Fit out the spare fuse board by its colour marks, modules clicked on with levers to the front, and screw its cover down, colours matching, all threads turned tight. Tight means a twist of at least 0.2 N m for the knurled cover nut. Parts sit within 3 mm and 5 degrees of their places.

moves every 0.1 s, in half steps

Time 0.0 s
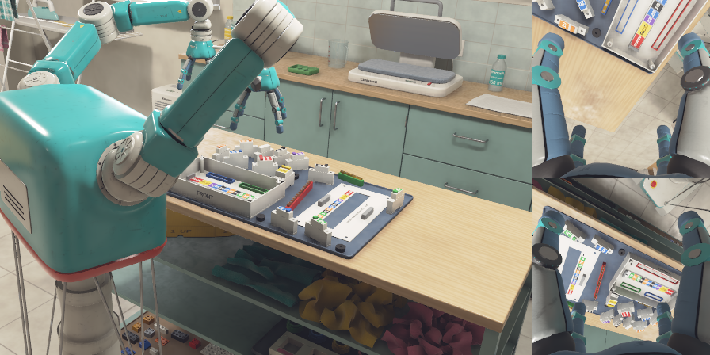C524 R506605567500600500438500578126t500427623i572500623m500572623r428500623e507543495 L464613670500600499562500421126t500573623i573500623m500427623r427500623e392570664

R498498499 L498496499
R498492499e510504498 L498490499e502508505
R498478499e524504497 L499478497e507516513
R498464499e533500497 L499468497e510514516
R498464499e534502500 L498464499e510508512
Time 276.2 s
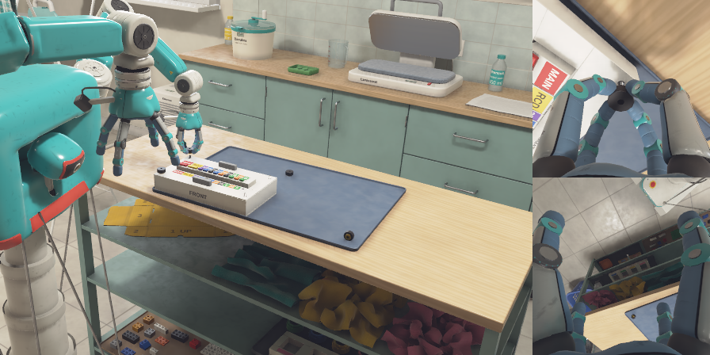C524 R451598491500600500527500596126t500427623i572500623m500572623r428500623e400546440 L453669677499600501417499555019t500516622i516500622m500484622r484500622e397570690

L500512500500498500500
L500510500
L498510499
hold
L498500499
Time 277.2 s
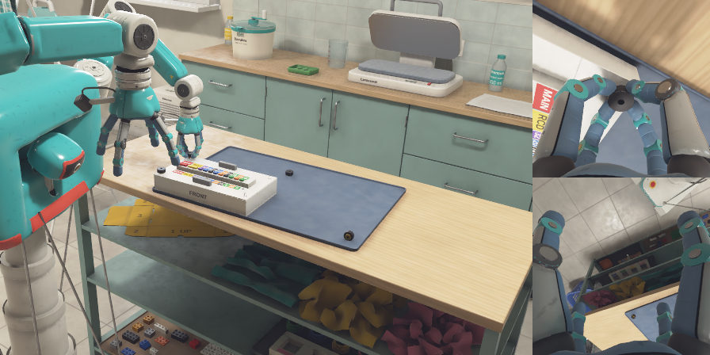C524 R451598491500600500527500596126t500427623i572500623m500572623r428500623e400546440 L453672677500600501439499579019t500516622i516500622m500484622r484500622e399571690

L498500499500612500500
L498500499500612500500
L498500499500612500500e496504503
L498500499500612500500
L498500499500612500500
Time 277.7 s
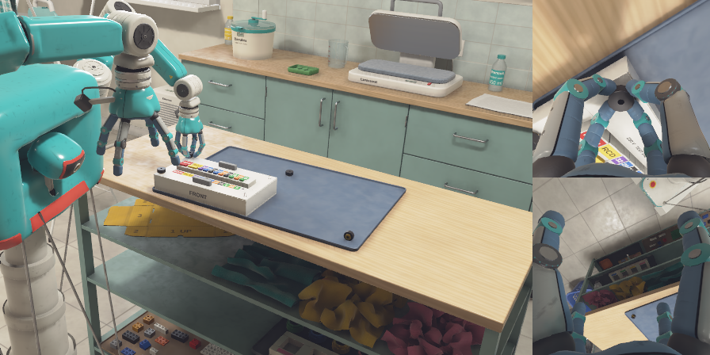C524 R451598491500600500527500596126t500427623i572500623m500572623r428500623e400546440 L453672677501600501537499593019t500516623i516500622m500484622r484500622e398572691

L496500498500612500500
L498500499500612500500
L498500499500612500500e499506502
L498500499500614500500
L497500501500614500500
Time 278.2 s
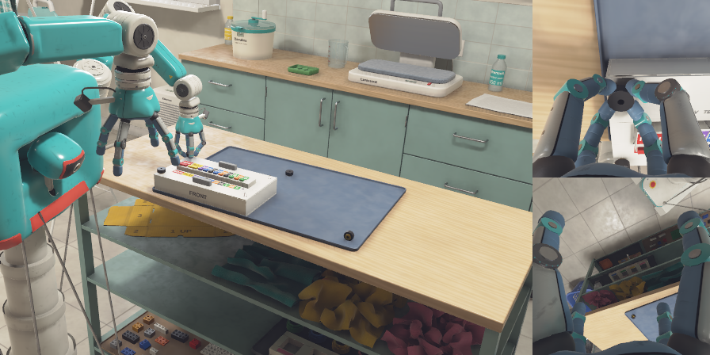C524 R451598491500600500527500596126t500427623i572500623m500572623r428500623e400546440 L453672677501600500599499514019t500516623i516500622m500484622r484500622e398572691

L497500501500612500500
L497500501500612500500e499504502
L497500501500612500500
L497500501500612500500
L497500501500612500500
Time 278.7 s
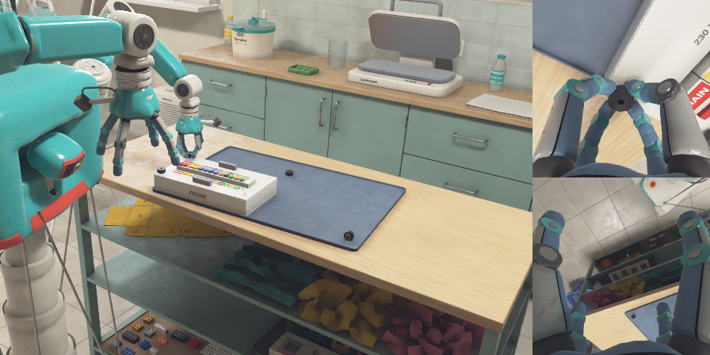C524 R451598491500600500527500596126t500427623i572500623m500572623r428500623e400546440 L453672677501600499561499421019t500516623i516500622m500484622r484500622e398572691

L497500501500612500500e499506502
L497500501500614500500
L497500501500612500500
L498500499500612500500
L498500499500612500500
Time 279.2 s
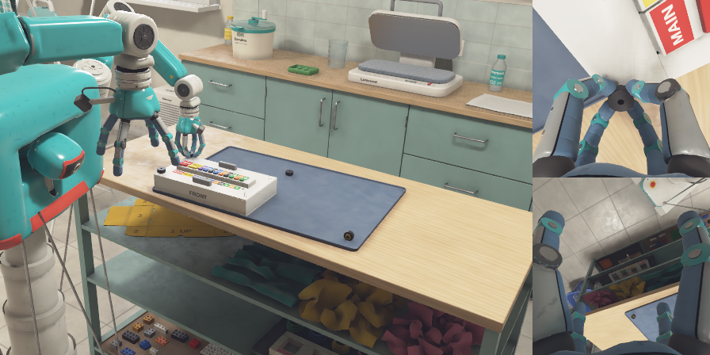C524 R451598491500600500527500596126t500427623i572500623m500572623r428500623e400546440 L453672677500600499463499407019t500516623i516500622m500484622r484500622e398572691

L498500499500612500500e501506503
L498500499500614500500
L498500499500614500500t500491495i489501494m500514493r513501493
L498500499500612500500t500497498i496500498m500505498r505500498
L498500499500604500500t500501500i501500500m500499500r499500500
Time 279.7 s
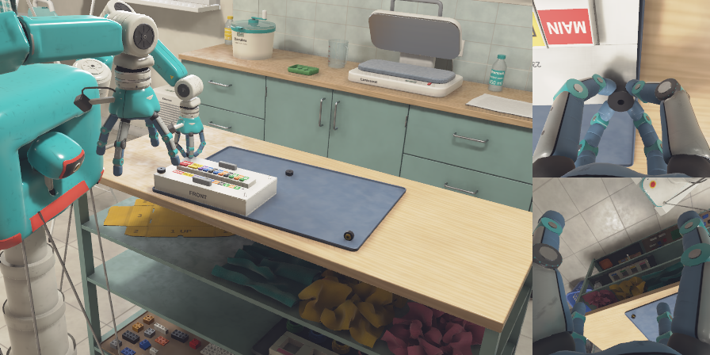C524 R451598491500600500527500596126t500427623i572500623m500572623r428500623e400545440 L453672677499600500401499486019t500516622i517500622m500483622r484500622e398572691

L498500499500568500500t500502500i502500500m500498500r498500500e502508501
L498500499500518500500t500503500i503500500m500497500r497500500
L500500500500456500500t500504500i504500500m500496500r496500500
L500498500499406502500t500507500i507500500m500493500r493500500
L500496500499386502500i506500501m500495500
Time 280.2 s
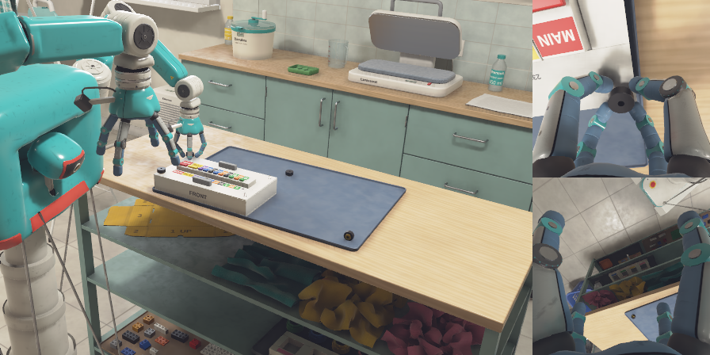C524 R451598491500600500527500596126t500427623i572500623m500572623r428500623e400546440 L453672677499600500402499480029t500521623i521500622m500478623r479500622e399573691

L497496501500382500500e498500499
L497496501500382500500t500502501m500498501r498500501
L498496499500382500500
L500498500500382500500e497502501
L500498500500382500500
